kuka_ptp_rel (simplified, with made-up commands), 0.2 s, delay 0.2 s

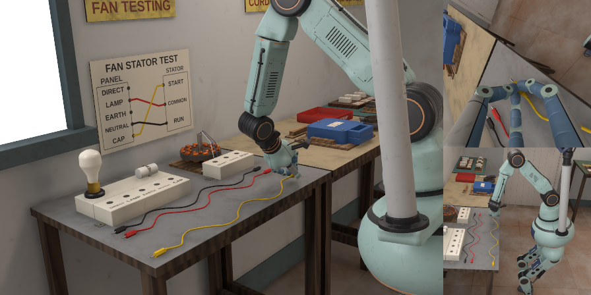R joints -8 32 126 -69 48 -18, 354 -121 32, -1 -69 -73, 1 73 -69, 0, tips 0 -5 142, 9 2 144, -10 2 144. Torso joints 259. Base. Camera -407 1021 517, 65 -71 -28, -74 -67 -5

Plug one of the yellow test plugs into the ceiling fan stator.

PTP_REL {A1 1.31, A2 2.51, A3 -10.84, A4 11.56, A5 7.73, A6 -11.29}
GRIP(7.6)
